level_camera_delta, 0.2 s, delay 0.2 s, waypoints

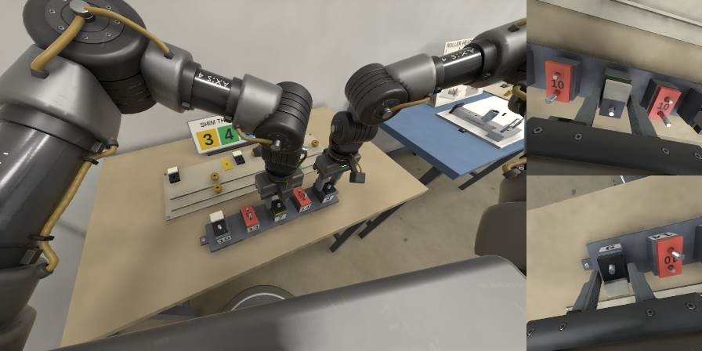R 197 438 327, 0 100 0, -92 0 -38, 42. L 38 437 265, 0 100 1, 92 0 38, 42. Base. Head -10 50. Camera 1364, 0 77 64, 100 0 0

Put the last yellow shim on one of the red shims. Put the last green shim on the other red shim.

R500488500500500500501 L500483500500500500499 B500500501 E499500
